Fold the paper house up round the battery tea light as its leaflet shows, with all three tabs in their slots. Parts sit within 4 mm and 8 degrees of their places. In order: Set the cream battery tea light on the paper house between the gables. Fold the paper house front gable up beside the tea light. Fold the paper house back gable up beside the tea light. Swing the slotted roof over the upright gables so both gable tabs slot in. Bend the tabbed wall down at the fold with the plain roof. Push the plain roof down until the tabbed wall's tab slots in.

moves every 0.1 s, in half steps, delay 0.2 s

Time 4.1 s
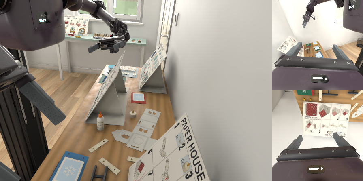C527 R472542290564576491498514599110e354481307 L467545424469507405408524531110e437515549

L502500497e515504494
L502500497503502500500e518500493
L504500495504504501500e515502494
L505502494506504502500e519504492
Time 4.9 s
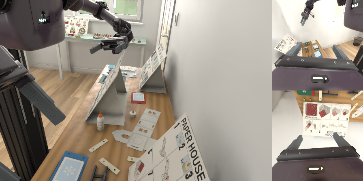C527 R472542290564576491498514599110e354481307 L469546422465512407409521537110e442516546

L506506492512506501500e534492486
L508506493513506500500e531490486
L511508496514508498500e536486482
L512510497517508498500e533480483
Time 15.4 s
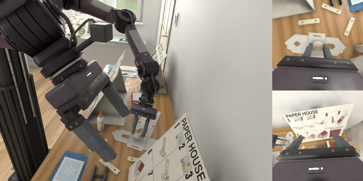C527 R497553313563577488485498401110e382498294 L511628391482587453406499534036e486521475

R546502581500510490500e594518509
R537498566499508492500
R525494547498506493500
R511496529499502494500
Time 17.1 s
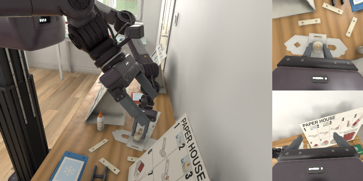C527 R512555336568571482475500403110e411505295 L511629390483587453406500534036e485522473

L499512502
hold
L498500503
hold
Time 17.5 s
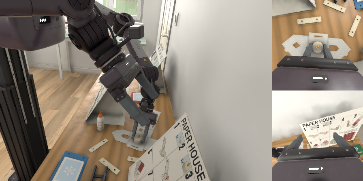C527 R512555335568571482475500403110e411505295 L511633390483587453406500534036e484525470

hold
R499498502500500500484 L499500502500500500526
hold
hold
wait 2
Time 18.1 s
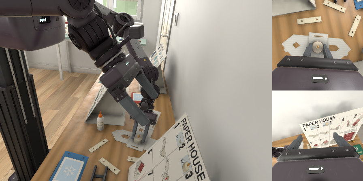C527 R512555335568571482475500403110e411505295 L511633390483587453406500534036e484525470

hold
hold
hold
hold
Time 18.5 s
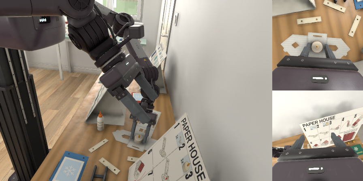C527 R512555335568571482475500403094e411505295 L511633390483587453406500534056e484525470

hold
R500508510500500503500 L498490506
R500524523505500506500 L500476510
R502548540510500513500 L506466522496500502500
R500570556514500521500 L511468539489500504500
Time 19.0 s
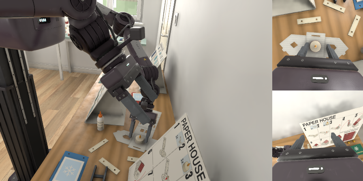C527 R512556336567572483475501403094e412505296 L511631390483587453406500534062e484525471

R496582568515500524500 L518474552484500505500
R493586572515500527500e561530529 L519484557482502507500
R485586572515500527500e559528535 L514490551484502505500
R478584571512500527500e556530538 L509494537486500505500
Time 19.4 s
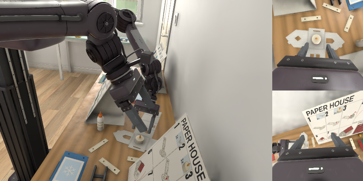C527 R512572349555583491474507404094e422510299 L515625399480582446406500534062e485521481

R473582572511500526500e554536544 L504496521
R470580573509502524500e552536547 L501496508497500500500
R464580573508502526500
R460576572505502526500
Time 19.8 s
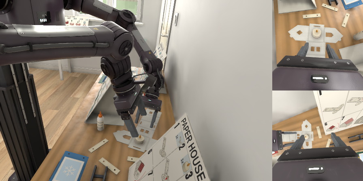C527 R508591364537593499472510405094e434517307 L517625406478577440406500534062e485522488

R455574572502502527500
R450572572501502526500
R449564570499502524500
R449558564499502522500
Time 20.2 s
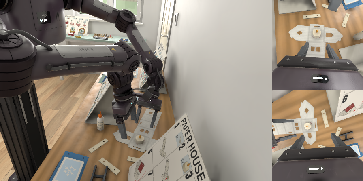C527 R500609380517599502468507405094e444526319 L517624406478577440406500534062e485522488

R456546552498502519500
R468530536497502513500
R481516518
R491506506
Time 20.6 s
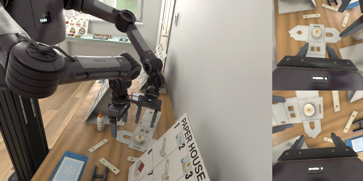C527 R490620393502600500466501406094e450534332 L517624406478577440406500534062e485522488

L497498500
hold
hold
hold
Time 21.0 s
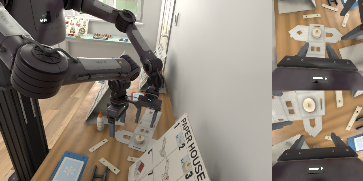C527 R488622394500600500466500406094e450535334 L517624406478577440406500535062e485522488

hold
R497498498 L497498498
hold
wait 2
L500506500500500500540
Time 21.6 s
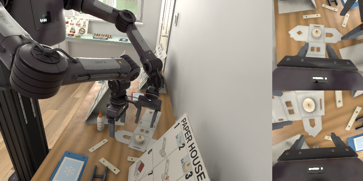C527 R488622394500600500466500406094e450535334 L517624405478577440406500534062e485522488

L501512498
L502514497500498500500
L502516497
L501516498
L501514498
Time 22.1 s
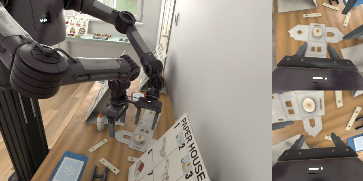C527 R488622394500600500466500406094e450535334 L518627405478577440406500534078e484524486

L503514500
L499516502
L497516500
L497514500
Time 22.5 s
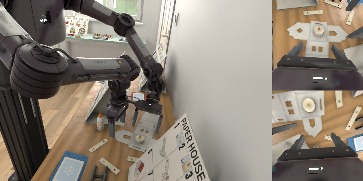C527 R488622394500600500466500406094e450535334 L519631405478577440406500534102e484527483

L497508500
hold
hold
hold
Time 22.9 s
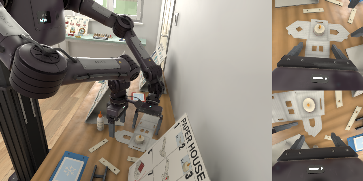C527 R488622394500600500466500406094e450535334 L519633405478576439406500534102e483528481

L497508500500500500494
hold
hold
hold
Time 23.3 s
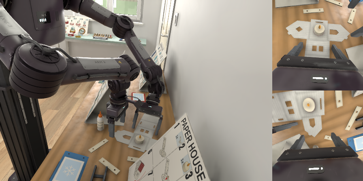C527 R488622394500600500466500406094e450535334 L519633405478576439406500534102e483529481

hold
L494508501503500500494
hold
L496508499503500500494
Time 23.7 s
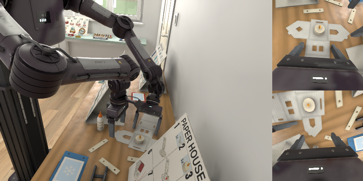C527 R488622394500600500466500406094e450535334 L519633405478576438406500534093e483529481

hold
L494508501503500500494
R498500499
hold
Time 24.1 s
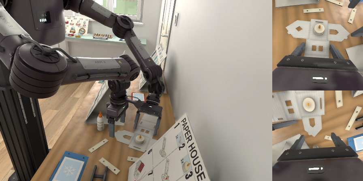C527 R488622394500600500466500406094e450535334 L519633405478576439406500534087e483529481

L494504501
L494498501
L495496494
L497496485
R503506502 L498496486
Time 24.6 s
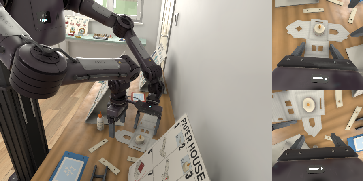C527 R488622394500600500466500406094e450535334 L519633405479577440406500534087e483528482

R518522506500498500500 L498500493
R521536509
R512542507e509508524
R505536504500500500500
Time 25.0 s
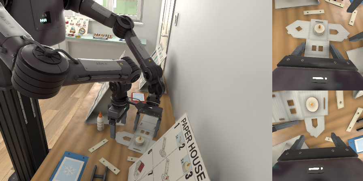C527 R490624394500600500466500406094e451536336 L519633402478577440406500534087e483528479

R500524500
R497518500
R497516500
R498510499
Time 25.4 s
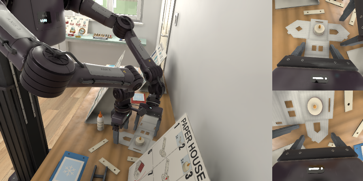C527 R492632395499600500466500406094e452537339 L519633402478577440406500534087e483529480

R498504499
hold
hold
R498502499500500500496
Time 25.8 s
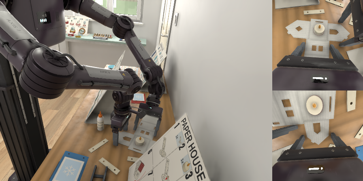C527 R492634395500600500467500406094e451538340 L519633402478577440406500534087e483529479

hold
hold
hold
R497502500500500500496
hold
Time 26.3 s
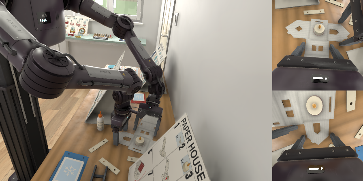C527 R492634395500600500467500406090e451538340 L519633402478577440406500534087e483529479

R497502500500500500496
hold
R499502502500500500496
hold
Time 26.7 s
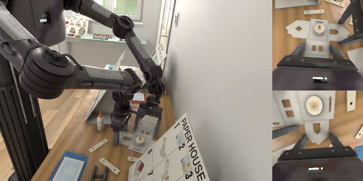C527 R492634395500600500467500406081e451538340 L519633402478577440406500534087e483529480

R498502499500500500496
L497500500
R498502499500500500496
hold
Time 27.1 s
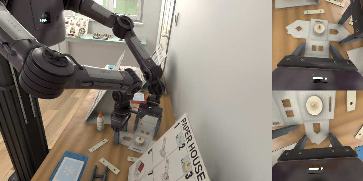C527 R492634395500600500467500406077e451538340 L519633402478577440406500534087e483529479

R498498499500500500505
R497488500
R500480500
R500476500
R503474500
R506474499
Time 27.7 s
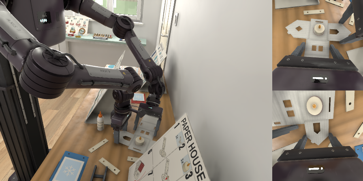C527 R492633395500600500467500406077e451538339 L519633402478577440406500534087e483529480

R512472497
R522468491
R531468489
R538474486
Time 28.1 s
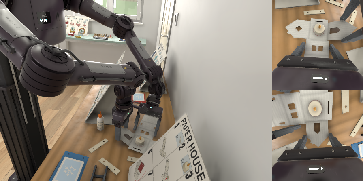C527 R494627395500600500467500406077e452536338 L519633402478577440406500533087e483529480

R541482486
R543492483
R543504483
R539512485
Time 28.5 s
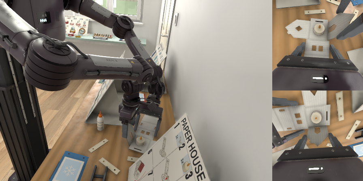C527 R501622392499600501467501406077e455532339 L519633402479577439405500532087e483529480

R527514491
hold
hold
hold
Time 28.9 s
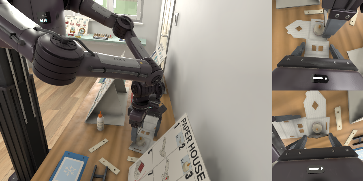C527 R510622389500600501466500406077e457531343 L519633402479577439406500533087e483529480

R496504502500500500518
hold
hold
hold
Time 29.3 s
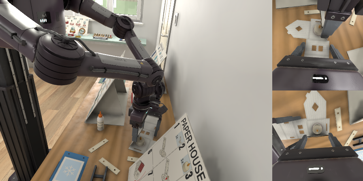C527 R510623389500600500466500406077e457531343 L519633402479577440406500533087e483529480

hold
hold
R497488498
R497466498
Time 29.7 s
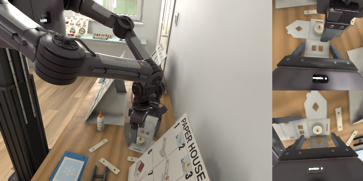C527 R510623389500600500466500406095e457531343 L519633402479577440406500534087e483529480

R502450497e510470493
R508448493e516458495
R517462485e514464501
R524484478
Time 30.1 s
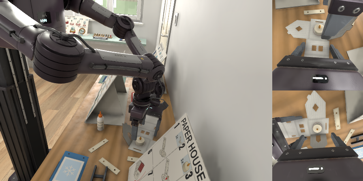C527 R510617389500600500466500406095e458528342 L519633402479577440406500534087e483529480

R530498480 L497498500
R534504486 L497496500
R530506490500502500500 L493496502500502500500
R519508495500508500500 L488496506500508500500
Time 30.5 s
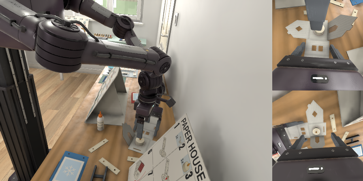C527 R516613385500600500466500406095e460523342 L519633402479577440406500534087e483528480

R510510497500512500500 L483496509500512500500
R504510498498514499500 L480496510498514499500
R505510496498514499500 L479496511500514500500
R505510494500514500500 L479496511500514500500
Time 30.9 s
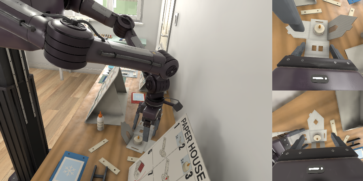C527 R521615383499600500461500408095e462523347 L517633403475577441408500538087e483528480

R503524492501514498500 L478498509500514500500
R500546493501512498500 L482498507500512500500
R498558493 L488498503500508500500
R498556496500502500500 L493502502
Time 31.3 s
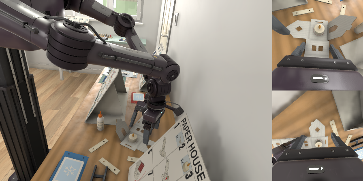C527 R523618382500600500452500412095e462525349 L513632406469577444412500548087e484526480

R497544500
R496528502
R497518500
R497516498 L497500500
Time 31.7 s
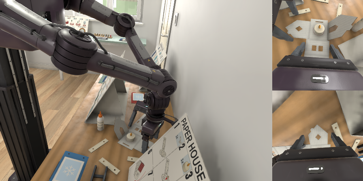C527 R523631381499600500449500414095e461530356 L512633406467577445414500551087e484526479

R494512498
hold
hold
R494502498500500500496
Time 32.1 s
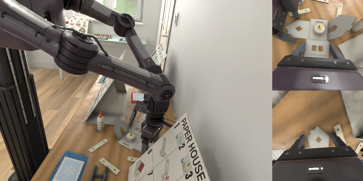C527 R524634382500600500449500414094e461531360 L512633406467577445414500551087e484526479

hold
hold
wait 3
R493502500500500500496
hold
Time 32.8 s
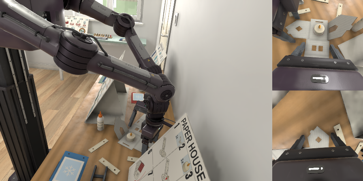C527 R524634381500600500449500414090e461531360 L512633406467577445414500551087e484526479

R493502500500500500496
hold
R493502500500500500496
hold
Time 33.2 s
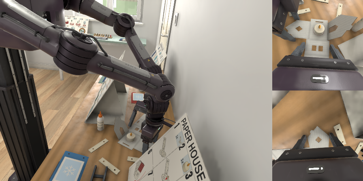C527 R524634382500600500449500414082e461532360 L512633406467577445414500551087e484526479

R494502501500500500496
hold
R494502501500500500496
hold
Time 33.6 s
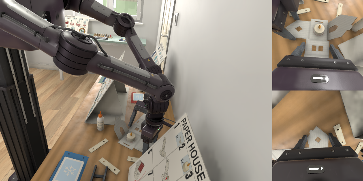C527 R524634381500600500449500414077e461532359 L512633406468577445414500551087e484526479

R494500501500500500496
R494492501
R494484501
R493476502502500501505
R492474504
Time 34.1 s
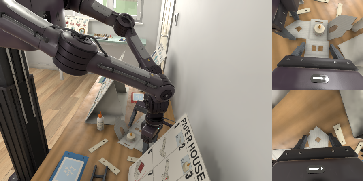C527 R524634381500600500449500414077e461532359 L512633406467577445414500551087e484526479

R491474506
R487474507
R479470511
R469466517
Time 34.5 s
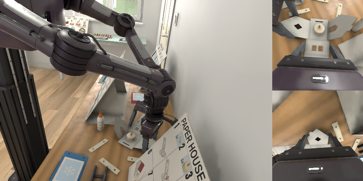C527 R523629382500600500449500414077e461530355 L512633406467577445414500551087e484526479

R461470521
R457480523
R455490523
R455500523
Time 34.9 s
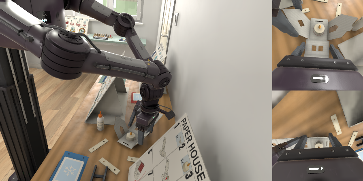C527 R517622386501600500449501414077e459529347 L512633406467577445415500552087e484526479

R457508523
R463514519
R476512512
hold
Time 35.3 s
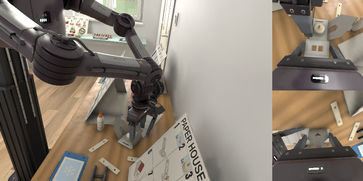C527 R508622390500600500450500414077e457531343 L511633406467577445415500552087e484526479

hold
hold
R497500500500502500534
hold
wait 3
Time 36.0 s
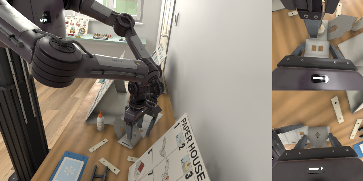C527 R507623391500600500450500414077e456532342 L511633406467577445415500552087e484526479

hold
hold
hold
R498488499
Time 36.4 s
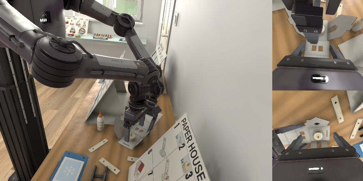C527 R507623392500600500449500414110e456532342 L512633406467577445414500551087e484526479

R498466499
R495450496500494497500e507476485
R492448491499484492500e501468468
R485458486499476489500e496466459
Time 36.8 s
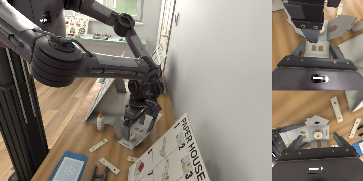C527 R507620392500600501449500414110e456531341 L512633406467577445414500551087e484526479

R482474484498470486500e488472456
R482486484499468484500e481484455
R482492484501468483500
R482496484501468483500
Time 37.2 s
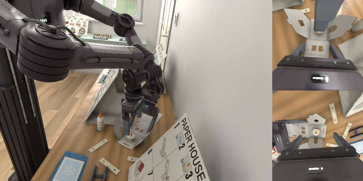C527 R504611389508600500464503407110e455525333 L512633406467577445414500551087e484526479

R481498485499468484500
R483498487498468483500
R483496487498468483500
R483496487501468483500
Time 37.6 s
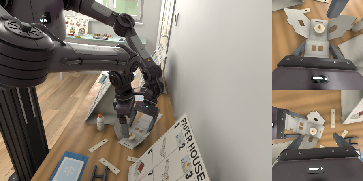C527 R501610386520598504489506401110e448523322 L512633406467577445414500551087e484526479

R483500487501468483500
R484502488501468483500
R486504489502468484500
R489506489504468485500
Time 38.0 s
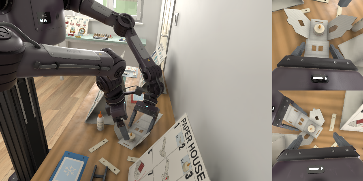C527 R497610383532594509514505401110e440522313 L512633406467577445414500551087e484526479

R489508491505466484500
R490510493505466484500
R492512491507468485500
R495514494508468483500
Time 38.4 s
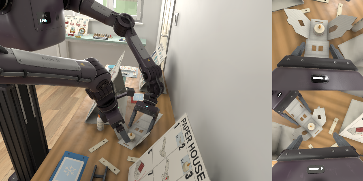C527 R495611380539590520539504408110e430521306 L512633406467577445414500551087e484526479

R496518495509468484500
R498522496510468487500
R500524497510468487500
R501526498511468486500
